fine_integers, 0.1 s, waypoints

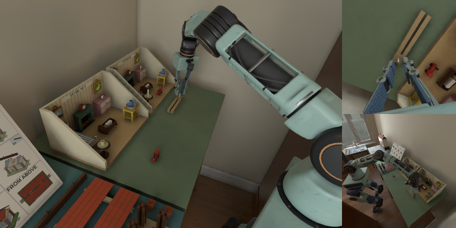R 637 -306 49, 8 -3 -100, 40 92 0, 22. Base. Camera 103 436 557, 50 -65 -58, -74 -66 10
63688,-30604,4928,6280,29950,-253,2230,0,0,0

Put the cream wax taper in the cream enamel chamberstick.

63807,-30582,4052,6456,29875,-278,2234,41,-34,1
